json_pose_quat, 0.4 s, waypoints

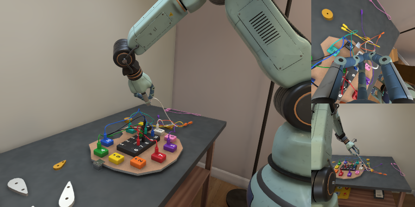R 480 -50 943, 4 -63 -78, -97 -20 12, 2, tips 0 -6 143, 10 2 144, -11 2 145. Base. Camera 34 569 1143, 53 -80 -27, -83 -56 3
{"arm": {"position": [0.480, -0.050, 0.943], "rotation": [0.250, 0.743, -0.581, 0.219], "gripper": 0.002, "thumb": [0.000, -0.006, 0.143], "index": [0.010, 0.002, 0.144], "middle": [-0.011, 0.002, 0.145]}, "base": [0.000, 0.000, 0.000]}

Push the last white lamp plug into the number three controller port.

{"arm": {"position": [0.477, 0.022, 0.925], "rotation": [0.299, 0.828, -0.472, 0.057], "gripper": 0.020, "thumb": [0.000, 0.006, 0.135], "index": [-0.021, -0.008, 0.120], "middle": [0.022, -0.007, 0.119]}}
